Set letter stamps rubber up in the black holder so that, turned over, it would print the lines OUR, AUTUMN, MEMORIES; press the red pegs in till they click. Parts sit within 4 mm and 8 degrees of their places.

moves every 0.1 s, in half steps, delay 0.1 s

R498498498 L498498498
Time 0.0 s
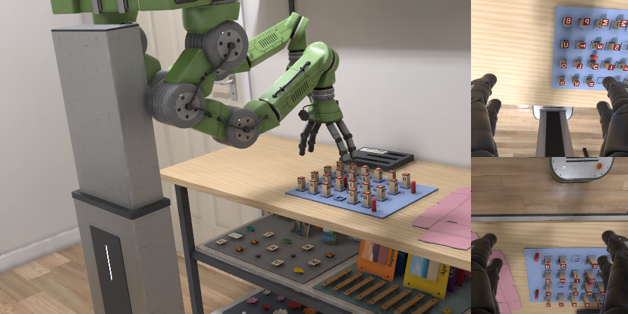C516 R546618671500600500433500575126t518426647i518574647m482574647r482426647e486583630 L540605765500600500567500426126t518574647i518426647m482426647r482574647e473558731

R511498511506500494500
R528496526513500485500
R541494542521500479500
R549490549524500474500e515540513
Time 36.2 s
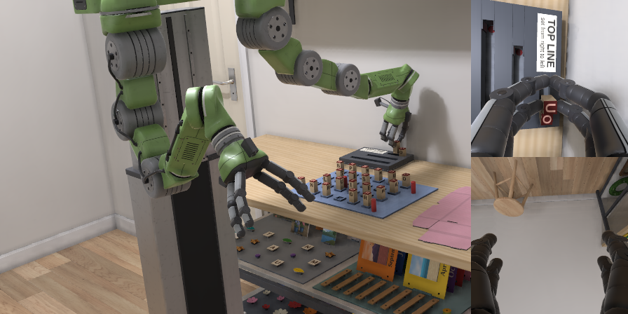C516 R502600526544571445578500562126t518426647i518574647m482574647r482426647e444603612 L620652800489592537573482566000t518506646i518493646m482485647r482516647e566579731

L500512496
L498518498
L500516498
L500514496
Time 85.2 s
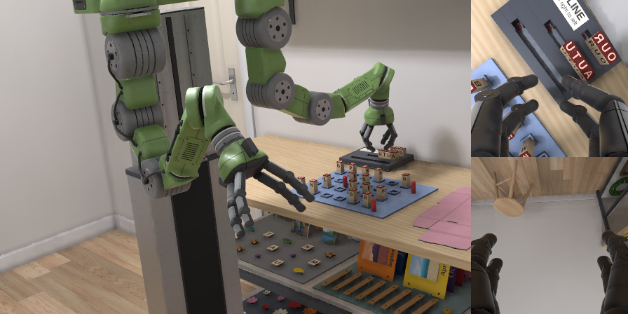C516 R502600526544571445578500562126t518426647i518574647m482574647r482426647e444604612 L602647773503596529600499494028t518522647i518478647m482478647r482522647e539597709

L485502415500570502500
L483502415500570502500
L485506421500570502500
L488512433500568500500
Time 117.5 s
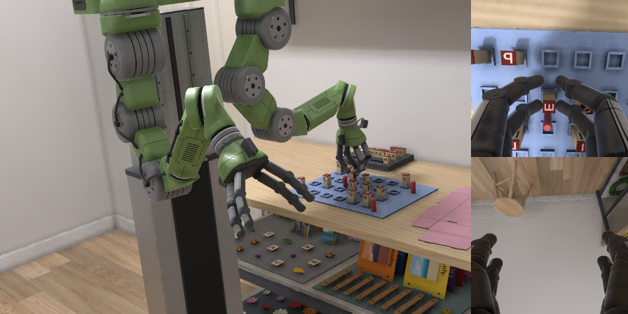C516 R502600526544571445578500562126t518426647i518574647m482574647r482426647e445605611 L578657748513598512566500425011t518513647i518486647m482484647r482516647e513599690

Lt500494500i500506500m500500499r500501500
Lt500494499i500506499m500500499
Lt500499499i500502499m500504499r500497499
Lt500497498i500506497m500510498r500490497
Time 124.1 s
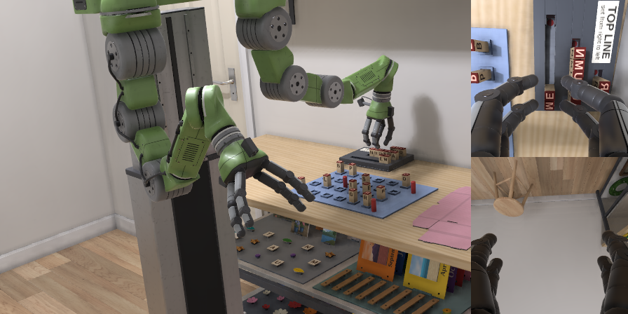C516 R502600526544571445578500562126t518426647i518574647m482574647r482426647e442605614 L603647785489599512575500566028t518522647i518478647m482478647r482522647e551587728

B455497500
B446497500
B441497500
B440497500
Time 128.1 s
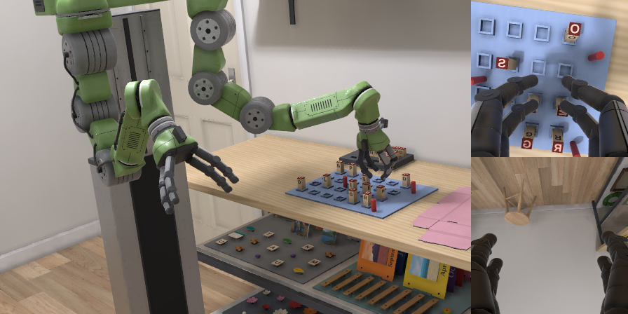C516 R468600564544571445579500562126t518426647i518574647m482574647r482426647e410605649 L590651711520596521569501428028t518522647i518478647m482478647r482522647e504599719

L503504484
L500500496
hold
hold
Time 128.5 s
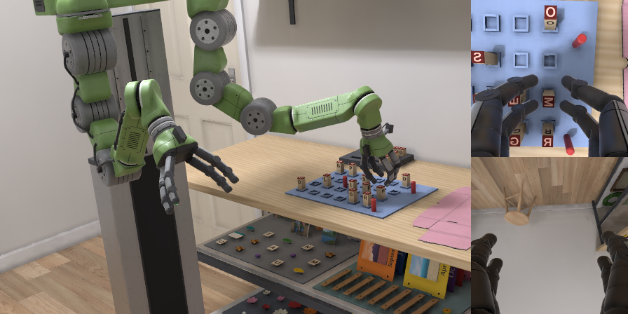C516 R468600564544571445579500562126t518426647i518574647m482574647r482426647e410605649 L591652707522596519565500424028t518522647i518478647m482478647r482522647e504599719

hold
hold
L498500504
hold
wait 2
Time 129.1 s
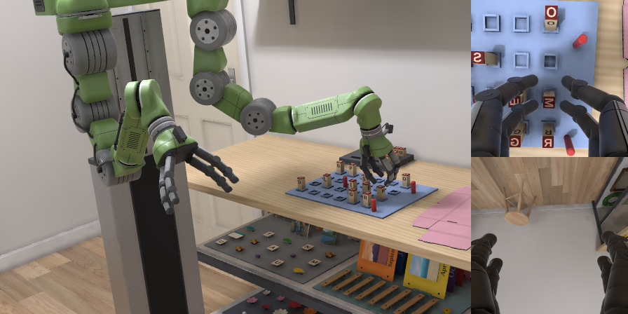C516 R468600564544571445579500562126t518426647i518574647m482574647r482426647e410605649 L591652708522596519565500424028t518522647i518478647m482478647r482522647e504599719

L498508502t500494500i500505500m500506500r500494500
L498518502500498500500
L498520502t500494500i500505500m500506500r500494500
L500514500t500494500i500506500m500506500r500494500
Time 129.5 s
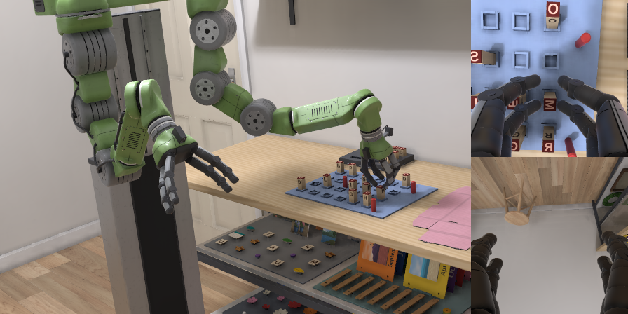C516 R468600564544571445579500562126t518426647i518574647m482574647r482426647e410605649 L591656708521596519566500425017t518516647i518482647m482483647r482517647e504600719

L498508500500500498500t500494500i500505500m500506500r500494500
Lt500494500i500506500m500501500r500499500
Lt500494500i500506500m500501499r500500499
Lt500494500i500506500
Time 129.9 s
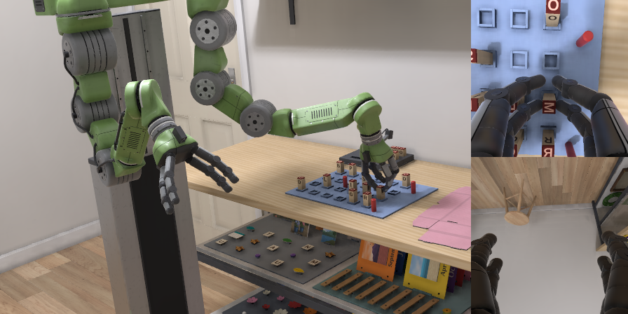C516 R468600564544571445579500562126t518426647i518574647m482574647r482426647e410605649 L591657708522596519566500425003t518508647i518489647m482484648r482516648e504600719

Li500506500r500499499
Lt500498499i500502499m500504499r500496499
Lt500495497i500508496m500511497r500490497
Lt500497498i500505497m500507498r500493498
hold
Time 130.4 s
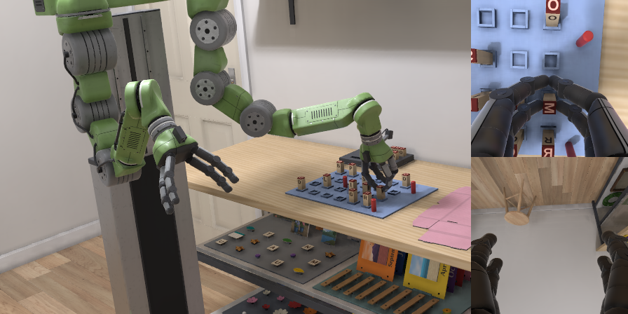C516 R468600564544571445579500562126t518426647i518574647m482574647r482426647e410605649 L591657708522596519566500425000t518505647i518492646m482485647r482516647e504600719

Li500504498
L498494500
L498488500
L498466502500498500500
L498444504500492500500
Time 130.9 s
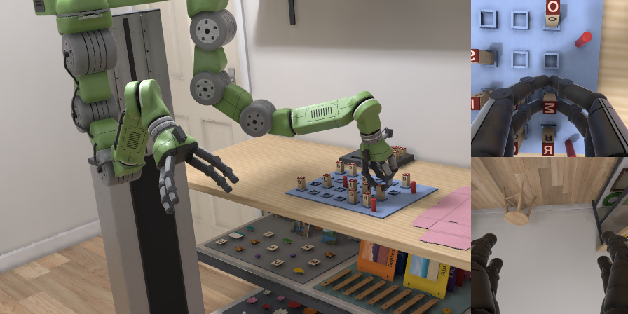C516 R468600564544571445579500562126t518426647i518574647m482574647r482426647e410605649 L591655708522596519566500425000t518505646i518492646m482485647r482516647e504600719

L499436518500476500500
L500440536500462500500i500504498
L504458566500452502500
L510478594500446502500
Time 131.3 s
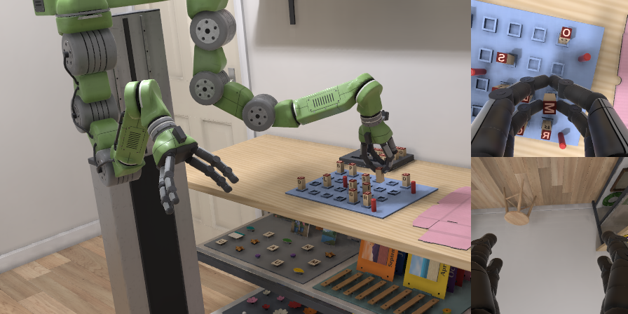C516 R467600564544571445579500562126t518426647i518574647m482574647r482426647e410605649 L591642715517596524583499444000t518505646i518492646m482485647r482516647e507595720

L513490615500446500500
L512498627502446500500
L512498631502446502500
L512498631502446500500i500503499
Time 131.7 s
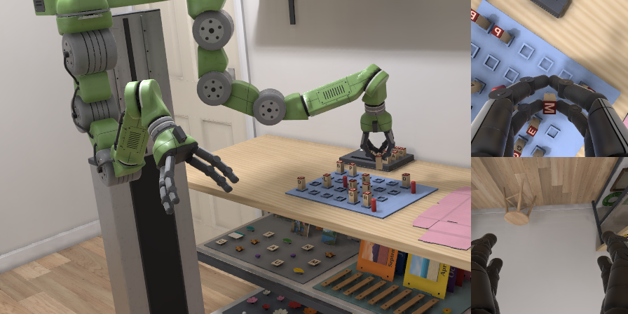C516 R468600564544571445578500562126t518426647i518574647m482574647r482426647e410605649 L594641738507596528597500475000t518505646i518492646m482485647r482516647e513594724

L512498629502446500500
L512498627502446500500t500498499
L514496627502448500500
L512498625502448498500
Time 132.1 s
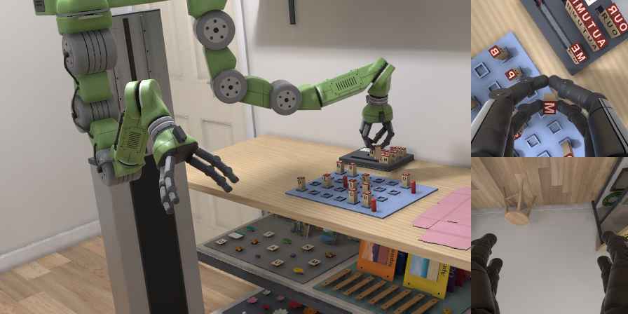C516 R468600564544571445578500562126t518426647i518574647m482574647r482426647e410605649 L598641768493596528598501520000t518505646i518492646m482485647r482516647e527588737

L509500612502448498500
L508502592500448498500
L504506560500452498500
L500514530502460498500
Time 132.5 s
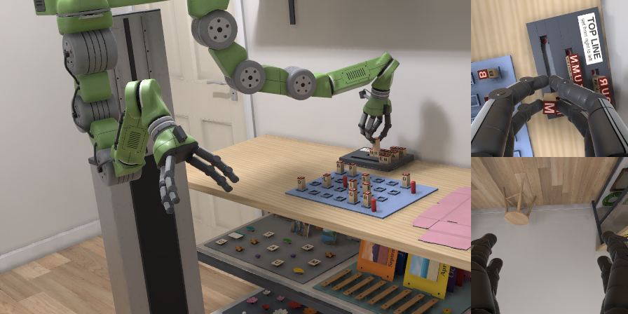C516 R468599564544571445578500562126t518426647i518574647m482574647r482426647e410605649 L600642788483596524584501555000t518505646i518492646m482485647r482516647e538580748

L497530510502472498500
L498538502502482498500
L496534500
L498522498500498500500
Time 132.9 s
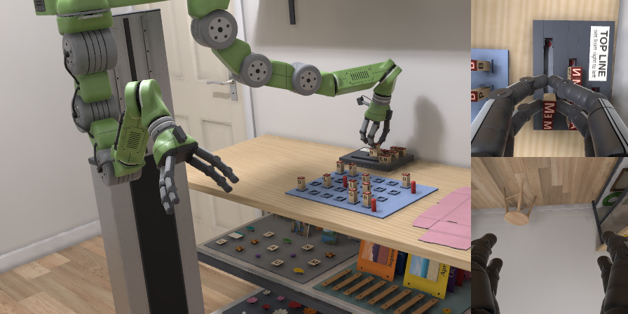C516 R468600564544571445579500562126t518426647i518574647m482574647r482426647e410605649 L600649789480596522574500567000t518505646i518492646m482485647r482516647e540580750

L498510500
L498500500500500498500
hold
hold
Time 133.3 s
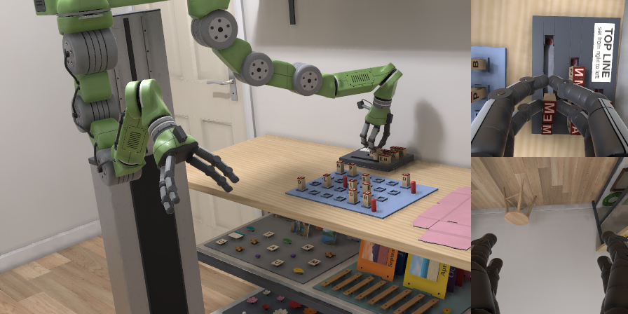C516 R468600564544571445579500562126t518426647i518574647m482574647r482426647e410605649 L600651789480596522574500567000t518505646i518492646m482485647r482516647e540581750

hold
hold
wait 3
L498500496498502498500
L497504492496502496500
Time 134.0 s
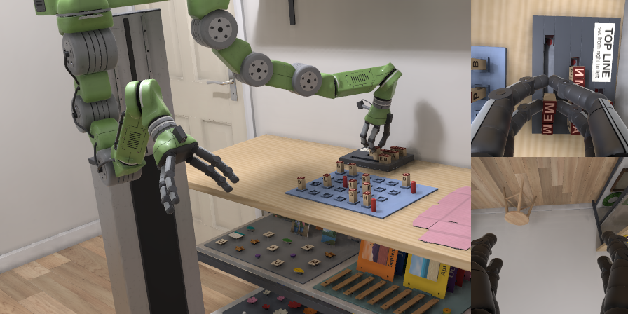C516 R468600564544571445579500562126t518426647i518574647m482574647r482426647e410605649 L600651789481596522574500567000t518505646i518492646m482485647r482516647e540581750

L498510494
L498516496498500500500
L500516498
L500516498i500504499
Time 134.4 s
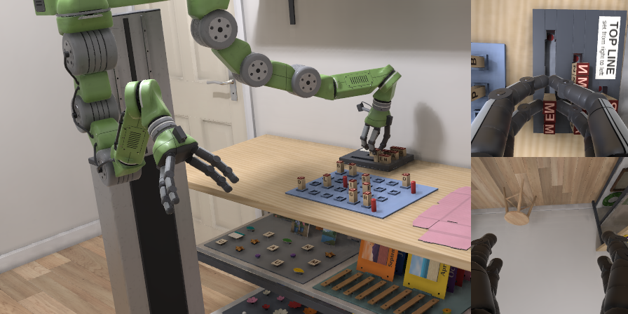C516 R468600564544571445579500562126t518426647i518574647m482574647r482426647e410605649 L601654788481596520575501566000t518505646i518492646m482485647r482516647e540581750

L500510498t500497499i500505499
L498506498i500505498
hold
L496500500i500504498
